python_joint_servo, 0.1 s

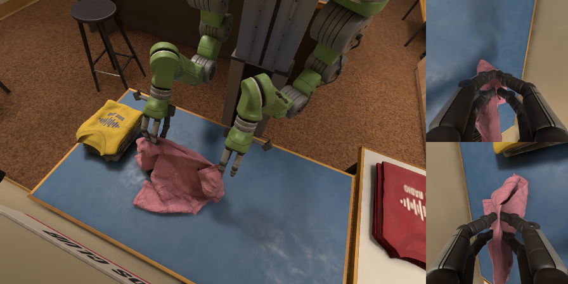R joints 1 -29 59 106 129 137 -53, 476 -205 1014, 49 0 -87, -87 0 -49, 0, tips 18 -6 148, 18 10 147, -18 6 147, -18 -11 148. L joints -27 -24 62 97 114 138 -33, 477 60 1017, 49 0 -87, 87 0 49, 0, tips 18 3 147, 18 -6 149, -18 -7 148, -18 8 148. Torso joints 723. Base. Camera 763 94 1615, -51 -17 -85, -40 91 6
right.servo_j([0.022, -0.498, 1.033, 1.853, 2.249, 2.386, -0.917])
right.gripper.move(0.000)
right.move_thumb(0.018, -0.006, 0.148)
right.move_index(0.018, 0.010, 0.147)
right.move_middle(-0.018, 0.006, 0.147)
right.move_ring(-0.018, -0.011, 0.148)
left.servo_j([-0.465, -0.414, 1.079, 1.698, 1.992, 2.412, -0.579])
left.gripper.move(0.000)
left.move_thumb(0.018, 0.003, 0.147)
left.move_index(0.018, -0.006, 0.149)
left.move_middle(-0.018, -0.007, 0.148)
left.move_ring(-0.018, 0.008, 0.148)
torso.move(0.723)
base.move(0.000, 0.000, 0.000)

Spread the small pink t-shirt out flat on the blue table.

right.servo_j([0.029, -0.559, 0.977, 1.924, 2.282, 2.349, -0.892])
right.move_thumb(0.018, 0.024, 0.129)
right.move_index(0.018, -0.032, 0.120)
right.move_middle(-0.018, -0.034, 0.119)
right.move_ring(-0.018, 0.028, 0.121)
left.servo_j([-0.492, -0.473, 1.035, 1.759, 2.001, 2.392, -0.537])
left.move_thumb(0.018, -0.024, 0.129)
left.move_index(0.018, 0.036, 0.118)
left.move_middle(-0.018, 0.033, 0.119)
left.move_ring(-0.018, -0.032, 0.119)
